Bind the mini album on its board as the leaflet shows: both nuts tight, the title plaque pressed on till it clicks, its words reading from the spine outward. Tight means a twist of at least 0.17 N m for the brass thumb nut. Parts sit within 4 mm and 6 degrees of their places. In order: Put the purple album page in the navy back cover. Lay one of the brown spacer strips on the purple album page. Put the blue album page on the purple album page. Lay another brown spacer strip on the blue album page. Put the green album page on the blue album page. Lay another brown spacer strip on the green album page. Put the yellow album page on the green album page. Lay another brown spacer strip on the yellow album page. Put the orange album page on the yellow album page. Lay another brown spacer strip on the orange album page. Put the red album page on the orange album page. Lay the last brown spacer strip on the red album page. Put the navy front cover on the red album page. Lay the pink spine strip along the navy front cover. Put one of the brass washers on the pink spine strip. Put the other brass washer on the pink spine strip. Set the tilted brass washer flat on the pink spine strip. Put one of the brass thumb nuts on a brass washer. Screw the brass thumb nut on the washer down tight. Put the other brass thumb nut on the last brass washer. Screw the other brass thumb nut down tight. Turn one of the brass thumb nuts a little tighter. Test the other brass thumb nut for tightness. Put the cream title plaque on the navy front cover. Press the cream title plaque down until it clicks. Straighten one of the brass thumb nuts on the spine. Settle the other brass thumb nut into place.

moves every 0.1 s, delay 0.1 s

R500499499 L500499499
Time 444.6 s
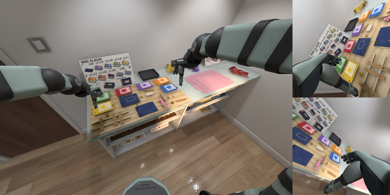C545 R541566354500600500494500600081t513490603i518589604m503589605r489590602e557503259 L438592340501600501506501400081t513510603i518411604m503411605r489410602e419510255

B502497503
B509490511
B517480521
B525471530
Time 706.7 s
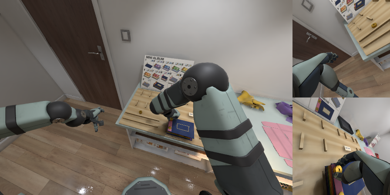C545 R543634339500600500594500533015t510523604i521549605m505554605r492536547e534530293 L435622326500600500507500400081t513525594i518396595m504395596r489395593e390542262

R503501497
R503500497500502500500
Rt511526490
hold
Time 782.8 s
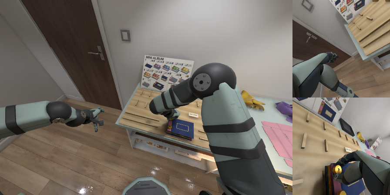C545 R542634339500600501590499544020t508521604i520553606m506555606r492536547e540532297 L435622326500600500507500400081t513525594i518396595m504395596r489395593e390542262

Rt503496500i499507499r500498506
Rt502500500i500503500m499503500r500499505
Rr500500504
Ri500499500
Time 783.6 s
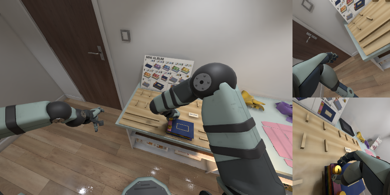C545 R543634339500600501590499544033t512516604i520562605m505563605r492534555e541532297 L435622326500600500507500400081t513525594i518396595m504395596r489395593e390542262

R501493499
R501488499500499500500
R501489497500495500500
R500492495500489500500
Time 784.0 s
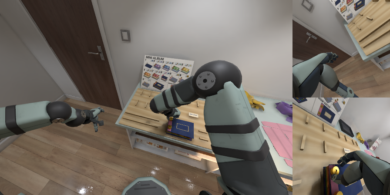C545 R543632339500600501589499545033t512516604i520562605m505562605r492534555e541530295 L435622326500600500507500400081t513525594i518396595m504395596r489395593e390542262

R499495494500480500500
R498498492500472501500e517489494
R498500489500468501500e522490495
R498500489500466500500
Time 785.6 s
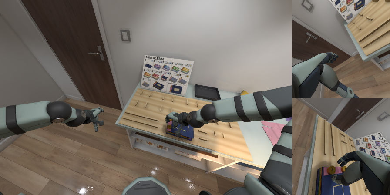C545 R538630325499600500449500586033t512516604i520562605m505562605r492534555e593529282 L434622326500600500507500400081t513525594i518396595m504395596r489395593e389542262

R500500498500498500500
R500499498500498500500
hold
hold
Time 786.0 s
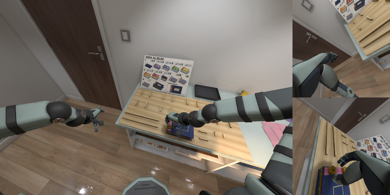C545 R538630325499600500445500584033t512516604i520562605m505562605r492534555e594529281 L435622326500600500507500400081t513525594i518396595m504395596r489395593e389542262

hold
hold
hold
R499500499
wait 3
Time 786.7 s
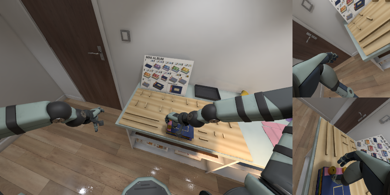C545 R538630325500600500445500584033t512516604i520562605m505562605r492534555e594529282 L434622326500600500507500400081t513525594i518396595m504395596r489395593e389542263

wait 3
R501504498
R501508498
R501509498
R500509499
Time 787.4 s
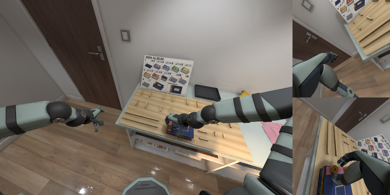C545 R538632325500600500445500584033t512516604i520562605m505562605r492534555e594531283 L434622326500600500507500400081t513525594i518396595m504395596r489395593e389542263

R500506499
hold
hold
R500500498t500501500i500499500m500499500
R499501498t500504500i500496500m500496500
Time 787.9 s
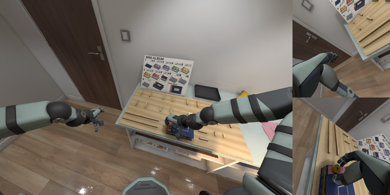C545 R538634325500600500445500584033t512516604i520562605m505562605r492534555e594533284 L435622326500600500507500400081t513525594i518396595m504395596r489395593e389542262

Ri500496500
Rt500504500i500496500m500496500
Rt500504500i500496500m500496500
R500499499500501500500i500496500m500496500
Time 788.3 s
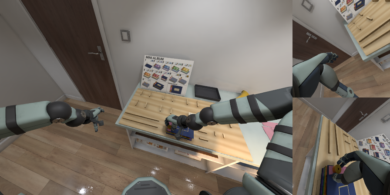C545 R538635324500600500445500584026t512520604i520558605m505559605r492534555e594533285 L435622326500600500507500400081t513525594i518396595m504395596r489395593e389542262

R500499499500507500500t500504500i500496500m500496500
R501499499500515500500t500501500i500496500m500496500
R500500499500524500500t500499500i500501500m500496500
R500500499500530500500m500496500
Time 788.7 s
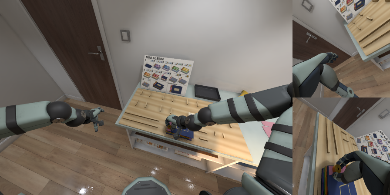C545 R538635324499600500455500589020t512522604i520555605m505554605r492534555e590531286 L434622326500600500507500400081t513525594i518396595m504395596r489395593e389542262

R500500499500531500500t501502500i499498500m500501500
R500500499500529500500t502512497i499493498m500497498r500500499
R500499499500519500500t503522493i498489497m500492496r500500497
Rt503523492i499489496m500490495
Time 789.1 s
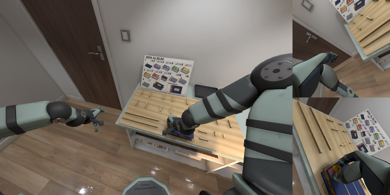C545 R538635324499600500498500600020t512522604i520554605m505554605r492534555e567524291 L435622326500600500507500400081t513525594i518396595m504395596r489395593e390542262

Rt503519494i499491497m500491496
Rt503517495i499492498r500500498
R500499500500502500500m499492497r500500498
R500499499500508499500r500500498
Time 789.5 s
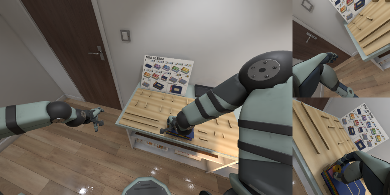C545 R538635324499600500504500600017t512523604i521553605m506553605r492534552e563524291 L434622326500600500507500400081t513525594i518396595m504395596r489395593e389542262

R500499499500515499500
R501500499500523500500t504517495r500500498
R501500499500527500500t506520494i498491497m500491497
R501499499500519500500t507522492i498489496m500490496r500500498
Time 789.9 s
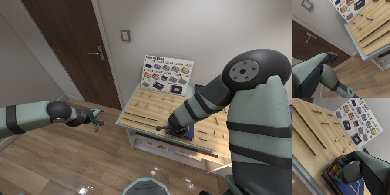C545 R538635325500600500526500597016t509524604i521553605m505552605r492534550e551523291 L435622326500600500507500400081t513525594i518396595m504395596r489395593e390542263

Rt509524491i497488495r500501498
Rm500489495
hold
Rt508518494i498491497m499492496
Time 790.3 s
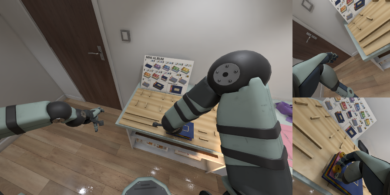C545 R538635324500600500542500591015t508525604i520552605m505552605r492534548e546524291 L435622326500600500507500400081t513525594i518396595m504395596r489395593e390542262

R500499500500499500500t503506499i500497499m499497499
R500499500500497500500t499500500i501500500m499500500
R501499499500496500500t500499500i500501500m500501500
R501499499500495500500i500501500m500501500
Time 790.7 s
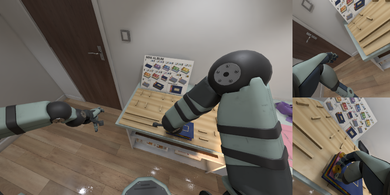C545 R538635325500600500540500592017t507523604i521553605m505552605r492535547e546524291 L435622326500600500507500400081t513525594i518396595m504395596r489395593e390542262

R501499499500493500500t501500500i500501500m500501500
R501499499501492500500t501498500i500503500m500503500e514501502
R501499499501493500500t502495500i500506500m500507500r500499503
R501499499500495501500t504495500r500499505
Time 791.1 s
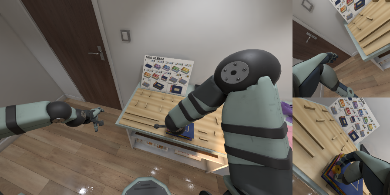C545 R538634325500600501530499595021t507521604i521555605m505554605r492535547e550523291 L435622326500600500507500400081t513525594i518396595m504395596r489395593e390542262

R501499499500497501500t504497500
R501500499500499500500t503500500r500500505
Ri499501500
Rr500500503
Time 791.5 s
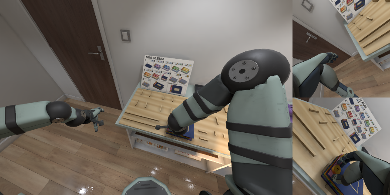C545 R538634325500600501525499597030t511517604i521560605m505560605r492534553e553523291 L435622326500600500507500400081t513525594i518396595m504395596r489395593e390542262

Rt501502500i500499500m500499500
R500500498t501504500i500496500m500496500
R499500498
Rt500504500i500496500m500496500
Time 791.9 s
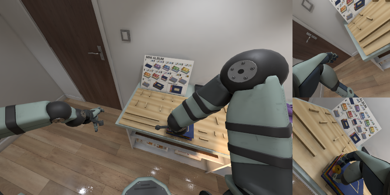C545 R538634324500600501525499597026t513520604i520558605m505558605r492534555e552523291 L435622326500600500507500400081t513525594i518396595m504395596r489395593e390542262

Rt500503500i500495500m500496500
R501500499t500503500m500496500
R501500499500501500500t500498500i500495500m501500500
R501500499500508500500t500504499i499498499m500498499
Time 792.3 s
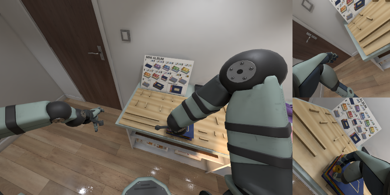C545 R537634325500600501525499597020t513522604i520554605m505555605r492534555e552523291 L435622326500600500507500400081t513525594i518396595m504395596r489395593e390542262

R501500499500517500500t501515496i499494498m500494497r500500498
R501500499499533500500t502519495i499493498m499492497
R501500499500544500500t503515496i499494498m500494498r500500497
R501499500501530499500t505516495i499493498m500494498
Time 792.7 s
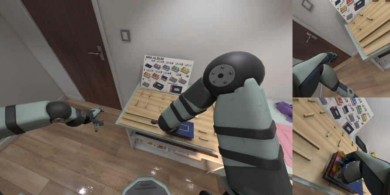C545 R538634325500600500552500586017t510523604i520553605m505554604r492534554e543524291 L435622326500600500507500400081t513525594i518396595m504395596r489395593e390542263

R502500499500511500500t507519494i498493497m500491496r500500498
Rt507520493i498492497m499489495r500500498
Rt507522492i498491497m499488495r500500498
R502499499500501500500r500500498
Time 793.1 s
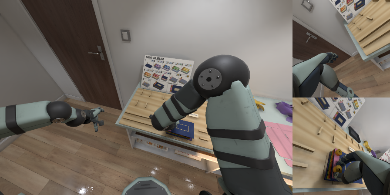C545 R538634324500600501573500569016t510524604i520551604m506554605r492534552e539526291 L435622326500600500507500400081t513525594i518396595m504395596r489395593e390542262

R502499499500508499500r500500498
R502500499500517499500r500500498
R502500499500527500500t508523491i498492497r500501498
R503499499500534500500
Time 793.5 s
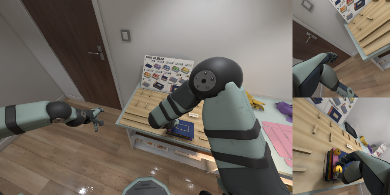C545 R538634325500600501584499555015t509525604i520550604m506555605r492534549e537527292 L435622326500600500507500400081t513525594i518396595m504395596r489395593e390542262

R503500498500524500500
Rt512523492i498494498m499486494r499501499
hold
hold
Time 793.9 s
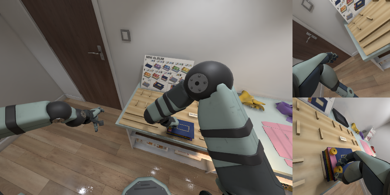C545 R538634325500600501595500530015t508525603i520550604m506555605r492535548e535530293 L435622326500600500507500400081t513525594i518396595m504395596r489395593e390542262

R501499499500500500500
Rt512523491r500501500
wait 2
R501499499500500500500
hold
Rt512523490i499493497
